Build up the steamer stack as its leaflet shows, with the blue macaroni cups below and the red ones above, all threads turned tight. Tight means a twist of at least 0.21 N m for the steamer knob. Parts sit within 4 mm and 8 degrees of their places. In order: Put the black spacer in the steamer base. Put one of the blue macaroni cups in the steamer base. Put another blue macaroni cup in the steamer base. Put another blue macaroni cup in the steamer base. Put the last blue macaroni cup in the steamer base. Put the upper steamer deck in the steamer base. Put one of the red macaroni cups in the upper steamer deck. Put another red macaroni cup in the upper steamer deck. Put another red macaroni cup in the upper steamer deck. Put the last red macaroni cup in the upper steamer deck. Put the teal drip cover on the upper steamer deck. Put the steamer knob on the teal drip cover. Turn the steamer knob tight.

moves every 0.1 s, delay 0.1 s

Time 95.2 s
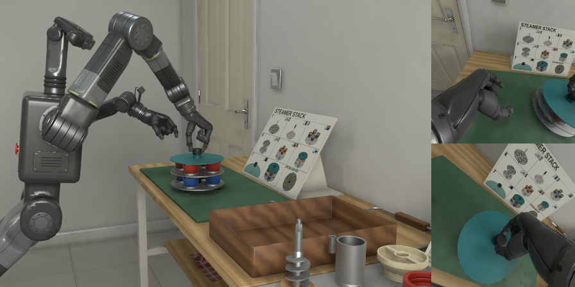C510 R483573647487599496595514529015t516526624i516567625m506545563r490542556l478542551e440477579 L452570700545572447424500436033t515486624i515420625m507457574r490460566l478461559e342560736

R500499497500558500500e520522516
R500499497500559500500e529530515
R500500497500559501500e533537514
R499499496500559501500e535543512
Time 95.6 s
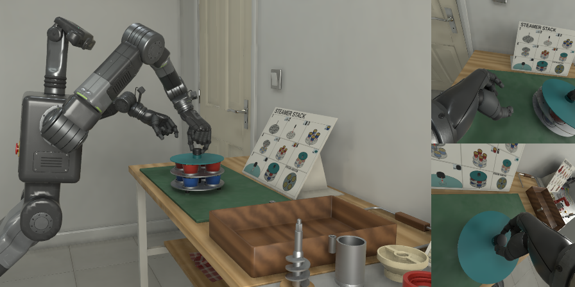C510 R483573647488599508583514446016t516525624i516567625m506545563r490542556l478542551e448486586 L453570700545572447424500436033t515486624i515420625m507457574r490460566l478461559e342560736

R498499496500555500500e532544509
R498499497499546500500e525541509
R498499497500534501500t501508498i501493498e517530505
R499499497500520501500t500501500i500499500e510519503
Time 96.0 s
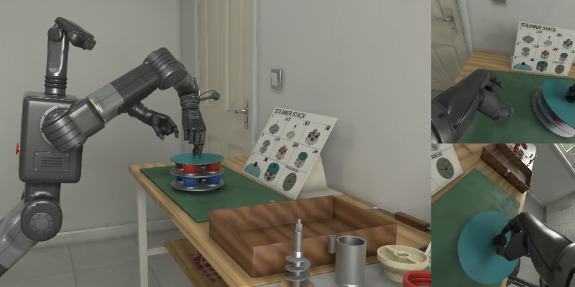C510 R483573646497599513523514404016t515525624i515566625m506545563r490542556l478542551e461503590 L453570700545572447424500435033t515486624i515420625m507457574r490460566l478461559e342560736

R499499498500509500500t500499500i500501500
Ri500502500
R499500499500501500500t501499500i500503500
Rt501498500i500503500
